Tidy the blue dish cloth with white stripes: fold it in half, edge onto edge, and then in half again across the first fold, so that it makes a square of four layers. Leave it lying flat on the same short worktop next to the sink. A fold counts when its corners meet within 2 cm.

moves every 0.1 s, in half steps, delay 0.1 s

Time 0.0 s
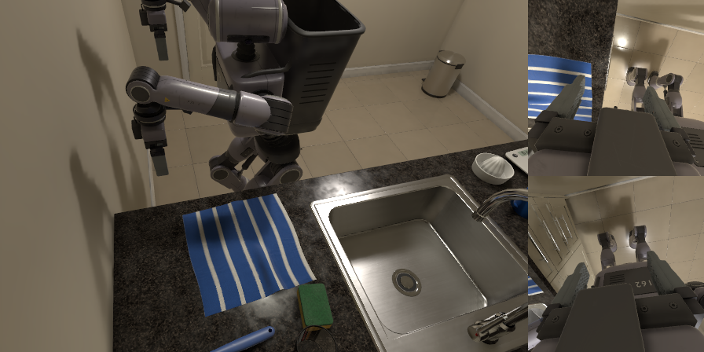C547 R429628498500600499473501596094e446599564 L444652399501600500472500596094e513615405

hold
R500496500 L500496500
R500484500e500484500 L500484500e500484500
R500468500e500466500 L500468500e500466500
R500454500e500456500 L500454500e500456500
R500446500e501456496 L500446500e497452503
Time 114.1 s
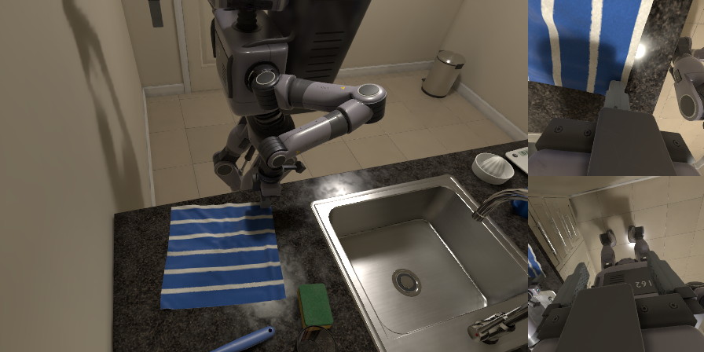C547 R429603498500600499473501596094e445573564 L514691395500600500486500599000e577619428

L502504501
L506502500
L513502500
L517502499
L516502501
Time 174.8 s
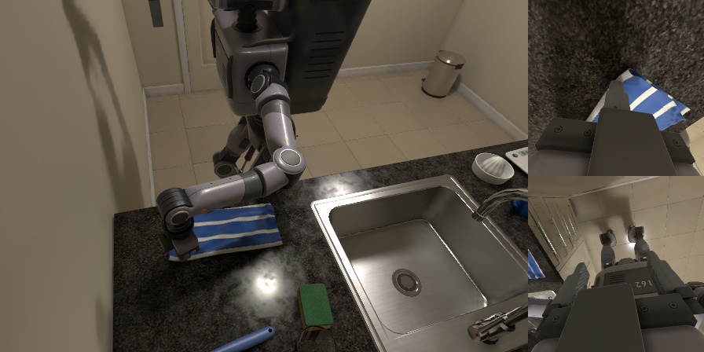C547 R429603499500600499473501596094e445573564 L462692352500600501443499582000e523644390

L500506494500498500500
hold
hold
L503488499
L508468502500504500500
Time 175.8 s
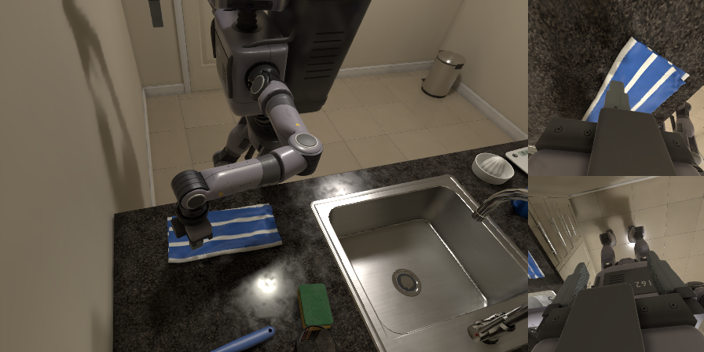C547 R429603498500600499473501596094e445573564 L472679355498600502451497587000e535629392

L611500540511522506500
L611502540511520506500
L611506540510520503500
L607516539508518501500
L600528536508518501500
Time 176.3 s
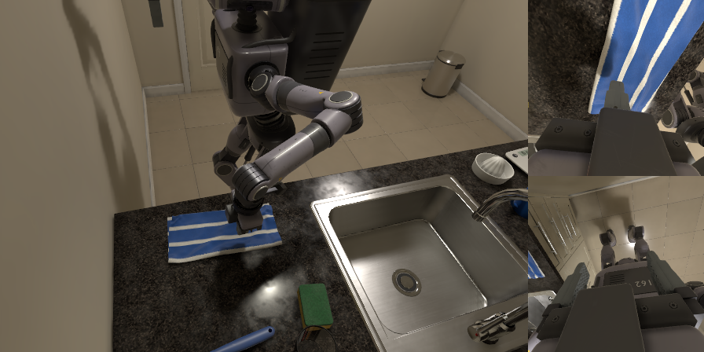C547 R429603498500600499473501596094e445574564 L501679366495599511469488594000e556611408

L579532529508514502500
L556532522506510502500
L535532515
L521534513501502498500
L507526517
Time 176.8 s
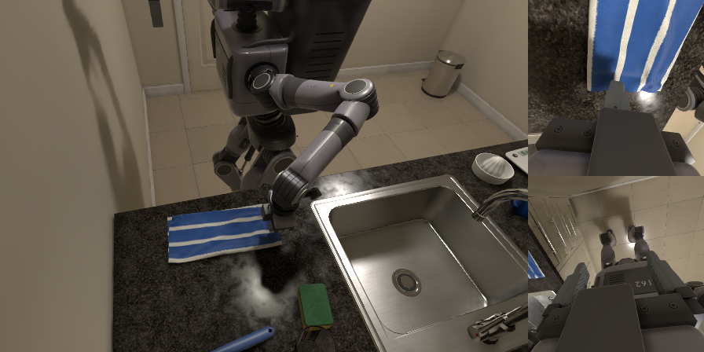C547 R429603498500600499473501596094e445574564 L520686373495598517480483596000e566610417

L499514523
L494506532
L492502539
L490500545
L489500547
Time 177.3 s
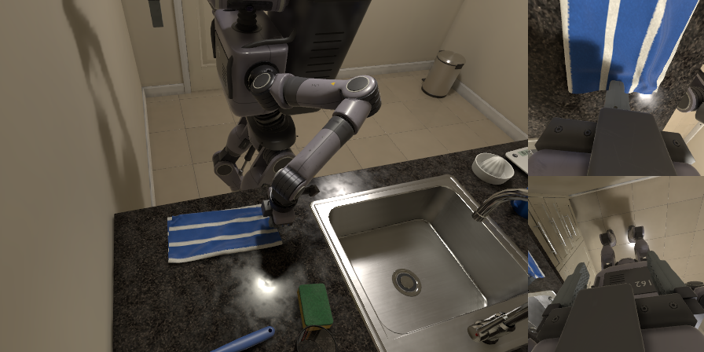C547 R429603498500600499473501596094e445574564 L520690380496599517480483596000e568609420

L487500546
L487500546
L490498545
L491498541
L495492530500504500500
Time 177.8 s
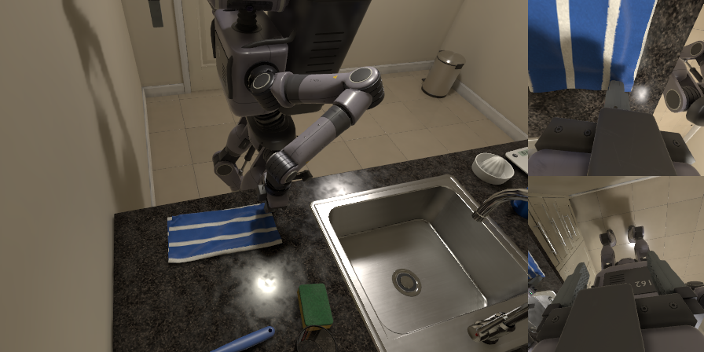C547 R429603498500600499473501596094e445574564 L517690392496599516480483596000e570606425

L495484517496512499540
L497470503492532499540
L497460491487554500540
L497462478485572501540
L498470474482578503539
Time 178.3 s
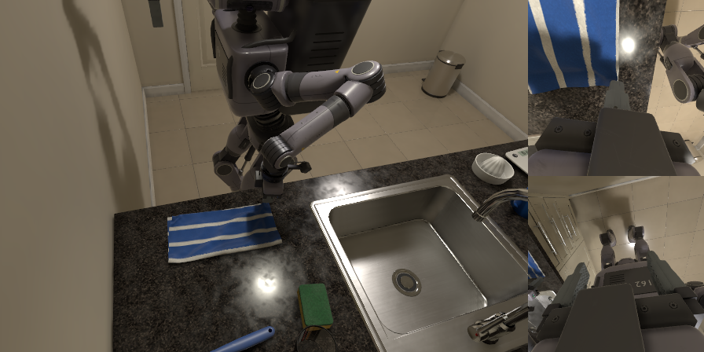C547 R429603498500600499473501596094e445574564 L516684396499599511502489599005e572604429

L498482474484568503500
L498492480489552503500
L497498489495528503500
hold
hold
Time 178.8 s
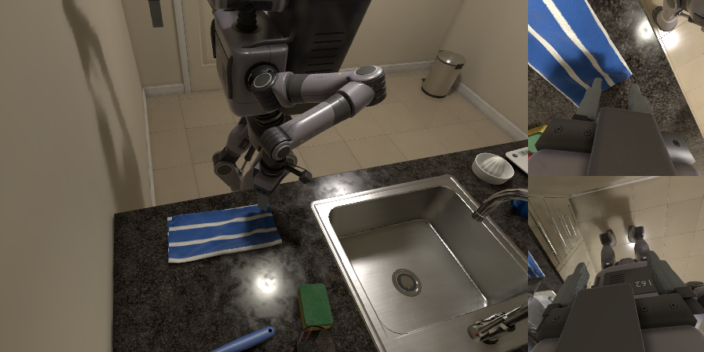C547 R429603498500600499473501596094e445574564 L515680390500600500553500585044e574607430

L502500501500500500500
hold
L500500500
L498504499
L496518501
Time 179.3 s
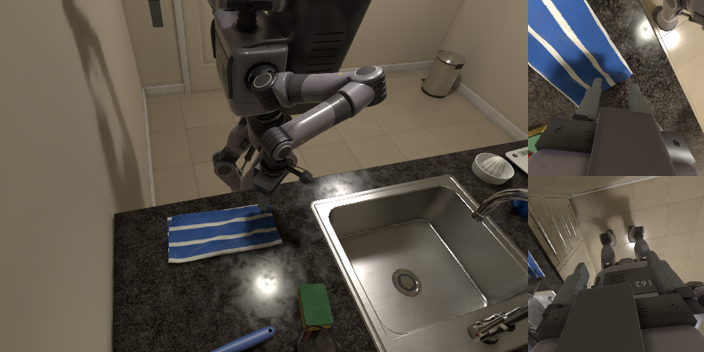C547 R429603498500600499473501596094e445574564 L515680390500600500553500585044e574607430

L493536502
L491546503
L491548503
L493538502
L498526499
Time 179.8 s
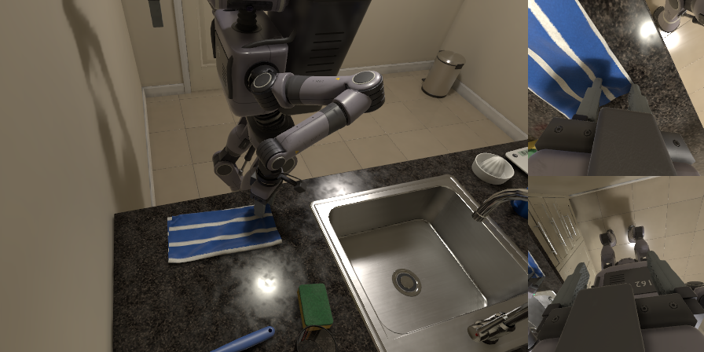C547 R429603498500600499473501596094e445574564 L513690391500600500553500585044e572609426

L500514500500500500497
L500510500500500500508
hold
L501506498
hold
hold
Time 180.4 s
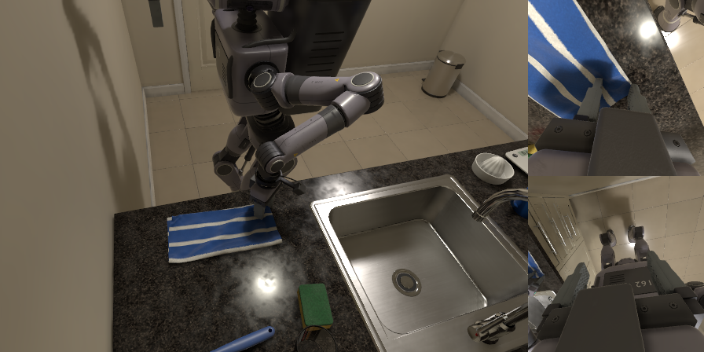C547 R429603499500600499473501596094e445574564 L513691391500600501553499585043e571609424

L500504500
L501504498499500502490
L497506495500500500490
L496504492498500499490
L494504492
L494506492499500502490
L495506490499500502490
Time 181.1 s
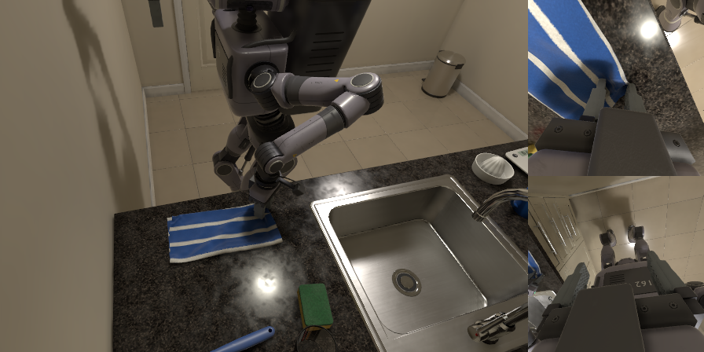C547 R429603499500600499473501596094e445574564 L512691390500600500553500585033e571609424

L495504490500500500490
L495504490500500500490
L495506490500500500490
L494506492499500502490
L496504492499500502490
